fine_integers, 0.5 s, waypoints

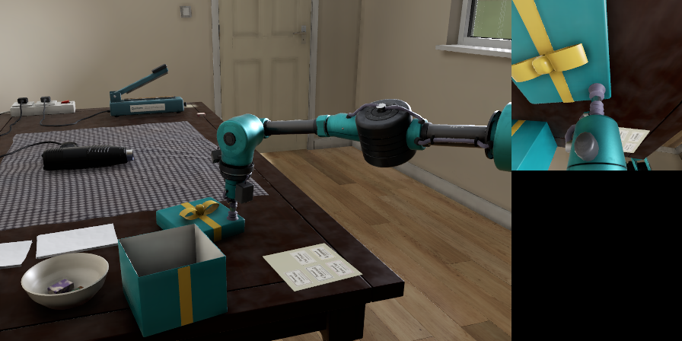R 666 -228 29, 11 -1 -99, -34 -94 -3, 0. Camera 191 562 441, 44 -84 -32, -88 -47 -1
66641,-22802,2908,-30827,5389,-1777,0

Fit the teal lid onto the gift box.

65952,-21282,8882,-30688,5763,-1649,0
